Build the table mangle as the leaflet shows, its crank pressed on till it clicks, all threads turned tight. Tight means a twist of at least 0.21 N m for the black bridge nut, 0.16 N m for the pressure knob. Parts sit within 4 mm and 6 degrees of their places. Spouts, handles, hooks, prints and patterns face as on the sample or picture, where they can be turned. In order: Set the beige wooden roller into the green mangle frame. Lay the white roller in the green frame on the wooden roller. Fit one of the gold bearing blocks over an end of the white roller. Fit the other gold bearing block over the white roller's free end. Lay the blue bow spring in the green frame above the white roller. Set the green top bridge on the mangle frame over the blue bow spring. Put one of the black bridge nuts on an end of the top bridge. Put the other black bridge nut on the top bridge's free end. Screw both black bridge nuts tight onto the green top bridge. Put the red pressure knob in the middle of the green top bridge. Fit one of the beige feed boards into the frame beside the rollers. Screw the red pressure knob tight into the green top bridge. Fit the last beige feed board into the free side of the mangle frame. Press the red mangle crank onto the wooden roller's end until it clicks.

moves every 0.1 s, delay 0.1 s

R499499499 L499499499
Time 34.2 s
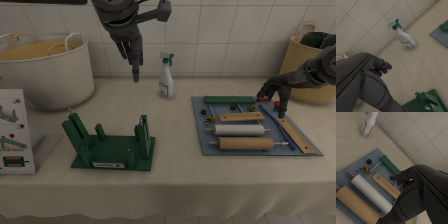C539 R574566335500600500493500600081t513490603i518589604m503590605r489590602l476588586e608506245 L481541338500600500507500400081t513510603i518411604m503410605r489410602l476412586e422497268

R499497499 L499497499
R499492499e500493501 L499493499e500494501
R499485499e500485501 L499486498e500486501
R499477498e500477501 L499477498e500478501
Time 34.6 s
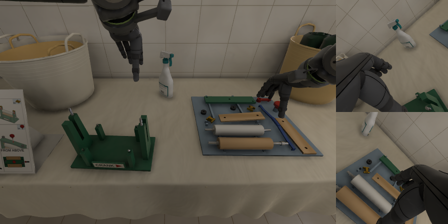C539 R574565335500600500493500600081t513490603i518589604m503590605r489590602l476588586e608506245 L481540338500600500507500400081t513510603i518411604m503410605r489410602l476412586e422498268

R499470498e500473500 L499470498e501474500
R499467498e500473500 L499467499e501472500
R499467499e500472500 L499467499e501472500
R499469499e500472501 L499470499e500473501
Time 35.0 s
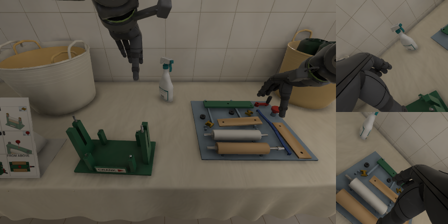C539 R574565335500600500493500600081t513490603i518589604m503590605r489590602l476588586e608507245 L481539338500600500507500400081t513510603i518411604m503410605r489410602l476412586e422498268

R499471499e499472501 L499472499e500473501
R499472499e500473501 L499473499e500473501
R499473499e500473501 L499473499e500473501
R500472499e500473501 L499472498e500473501
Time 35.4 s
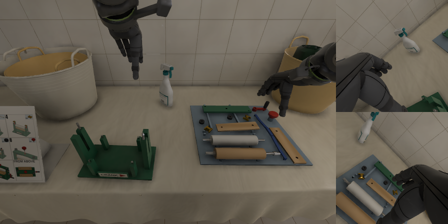C539 R574564335500600500493500600081t513490603i518589604m503590605r489590602l476588586e608507245 L481539338500600500507500400081t513510603i518411604m503410605r489410602l476412586e422498268

R500472499e499472501 L499472498e500473501
R499472499e499472501 L499472499e500473501
R499472499e499472501 L499473499e500473501
R499474499e500473502 L499474499e500473501
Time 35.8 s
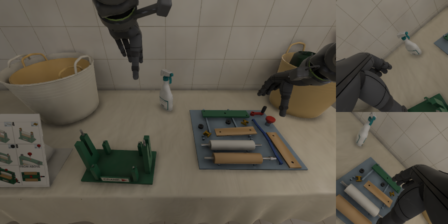C539 R574564335500600500493500600081t513490603i518589604m503590605r489590602l476588586e608507245 L481539338500600500507500400081t513510603i518411604m503410605r489410602l476412586e422498268

R499478499e500473502 L499478499e500474501
R499485498e500479502 L499485498e499480501
hold
hold
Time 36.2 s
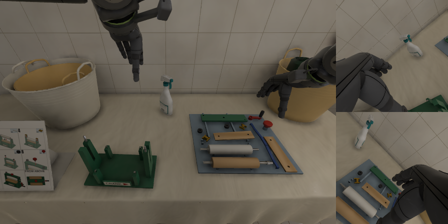C539 R574566335500600500493500600081t513490603i518589604m503590605r489590602l476588586e608506245 L481541338500600500507500400081t513510603i518411604m503410605r489410602l476412586e422498268

R499498499 L499498499
hold
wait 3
R503499497500501500500
R510499495501503501500
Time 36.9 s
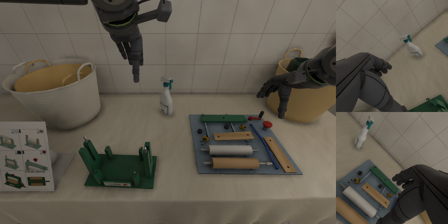C539 R574566335500600500493500600081t513490603i518589604m503590605r489590602l476588586e608506245 L481541338500600500507500400081t513510603i518411604m503410605r489410602l476412586e422497268

R518499492501506502500
R526500489502508504500e516516482
R532503486502510506500e521524478
R535508484501511508500e525532475
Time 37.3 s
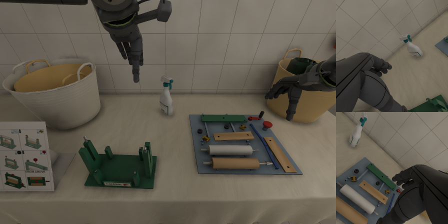C539 R581566333497600501500499600081t513490603i518589604m503590605r489590602l476588586e611508241 L481541338500600500507500400081t513510603i518411604m503410605r489410602l476412586e422497268

R535514482500511509500e526539475
R529520482500510510500e527546478
R520527484499508512500e527553483
R507533488498506512500e525558491
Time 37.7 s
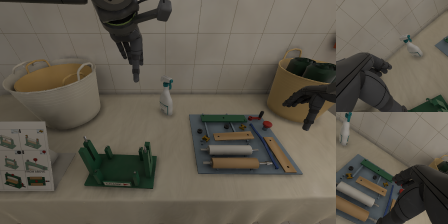C539 R592572327484599503513499599081t513490603i518589604m503590605r489590602l476588586e621525231 L481541338500600500507500400081t513510603i518411604m503410605r489410602l476412586e422497268

R492536493497502512500e522562502
R477536499497498511500e518563513
R463533504497494509500e513560525
R451528508498490506500e508552536
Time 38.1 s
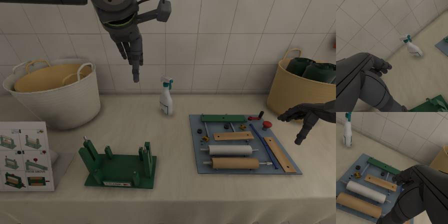C539 R589583326472596501514503599081t513490603i518589604m503590605r489590602l476588586e626540231 L481541338500600500507500400081t513510603i518411604m503410605r489410602l476412586e422497268

R443521510498487502500e503542545
R438513511499485498500e497533551
R438507510500485495500e492520554 Le501500501
R442501508502485492500e489509554
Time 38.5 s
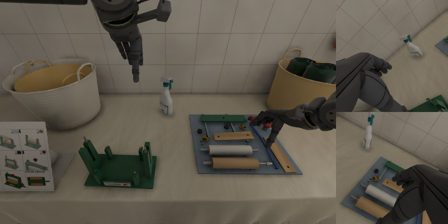C539 R571590329470595495500505600081t513490603i518589604m503590605r489590602l476588586e628555244 L481541338500600500507500400081t513510603i518411604m503410605r489410602l476412586e422497268

R447497506504485489500e486496550 Le501500501
R455494505505487486500e484488545
R464493503505489485500e485482538
R472492502505491486500e485481532
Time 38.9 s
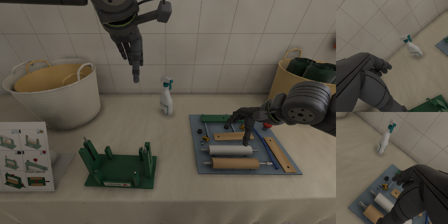C539 R555590331483598494484503599081t513490603i518589604m503590605r489590602l476588586e624556261 L481541338500600500507500400081t513510603i518411604m503410605r489410602l476412586e422497268

R479492501505493487500e487481525
R485493501504495490500e489481518
R490494501504497492500
R494496500
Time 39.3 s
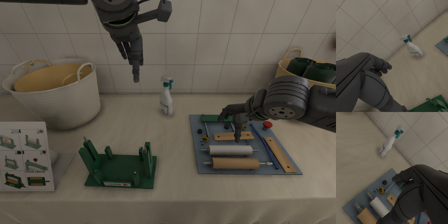C539 R548588332497600498477501597081t513490603i518589604m503590605r489590602l476588586e620550270 L481541338500600500507500400081t513510603i518411604m503410605r489410602l476412586e422497268

hold
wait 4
R499498498
hold
hold
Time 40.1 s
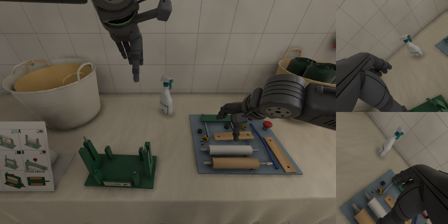C539 R548587333500600500476500597081t513490603i518589604m503590605r489590602l476588586e619548271 L481540338500600500507500400081t513510603i518411604m503410605r489410602l476412586e422497268

R499499498
hold
hold
R486502507 L492514498
R473506516 L486529498
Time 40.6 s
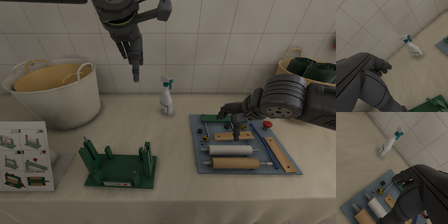C539 R548587333500600500476500597081t513490603i518589604m503590605r489590602l476588586e619548271 L481541338500600500507500400081t513510603i518411604m503410605r489410602l476412586e422497268

R458510527 L478546499e481511503
R449512533500501500500 L473556499e479513504
R444513536 L472562498e478515505
R443514535500502500500 L472563496e475523510
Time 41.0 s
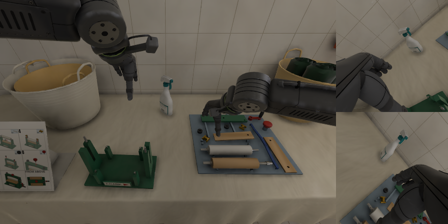C539 R535590342500600499476501597081t513490603i518589604m503590605r489590602l476588586e610546283 L475556338500600500507500400081t513510603i518411604m503410605r489410602l476412586e417500268

R443513535 L473563496e471532514
R444513535501502500500 L473563496e468541518
R450512532 L472563497e467548518
R458510526 L472562497e469549515
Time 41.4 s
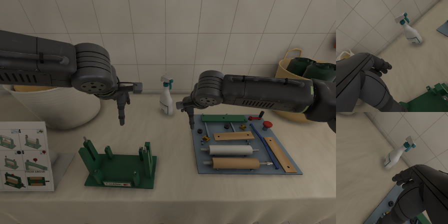C539 R517595354500600499478501598081t513490603i518589604m503590605r489590602l476588586e593545298 L466577337500600500507500400081t513510603i518411604m503410605r489410602l476412586e408509272

R473506516 L476556497e474545511
L481545497e478541508
L488529497e486529505
hold
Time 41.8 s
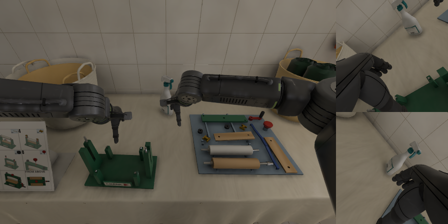C539 R508597359500600500479501598081t513490603i518589604m503590605r489590602l476588586e583546304 L458595337500600500507500400081t513510603i518411604m503410605r489410602l476412586e399524276

hold
hold
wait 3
R501500499
L501498498
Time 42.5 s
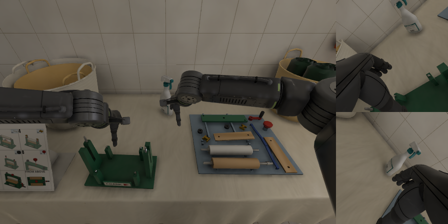C539 R508597359500600500479500598081t513490603i518589604m503590605r489590602l476588586e582546304 L457597337500600500507500400081t513510603i518411604m503410605r489410602l476412586e397528276

hold
R501499499
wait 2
B499497499
B497488498
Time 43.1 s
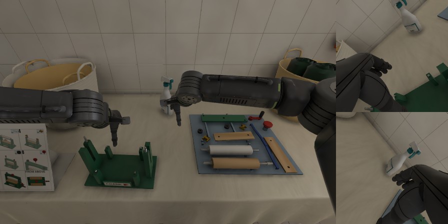C539 R508597359500600500479500598081t513490603i518589604m503590605r489590602l476588586e582547304 L457597337500600500507500400081t513510603i518411604m503410605r489410602l476412586e397528276

B495475496
B492463493
B490452491
L505499499 B488444490
